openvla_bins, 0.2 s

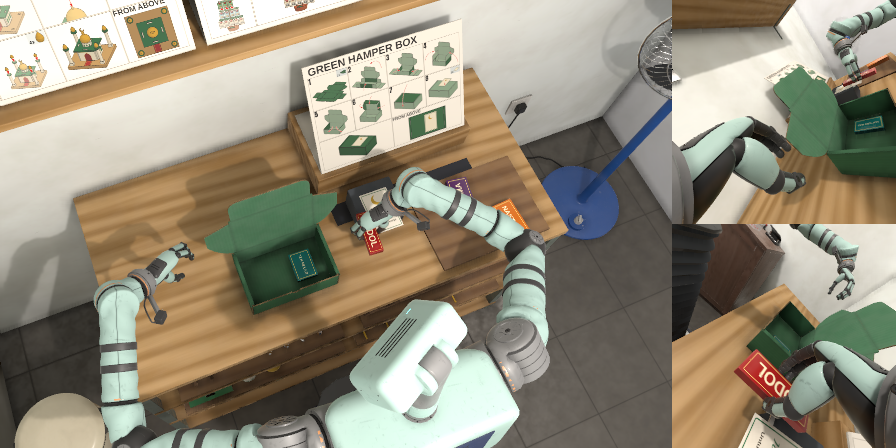R 83 22 1616, -5 39 92, -95 25 -16, 31, tips 13 16 104, 18 59 105, 3 60 105. L -339 95 1474, 28 13 95, -39 92 -1, 32, tips 13 -17 105, 17 -62 106, 3 -62 105. Base. Camera 1604, 6 -39 -92

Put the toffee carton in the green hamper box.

93 140 126 128 126 124 50 128 128 128 128 128 128 128 128 128 128 128 128 128 128 128 103 128 128 128 128 128 128 128 128 128 128 128 128
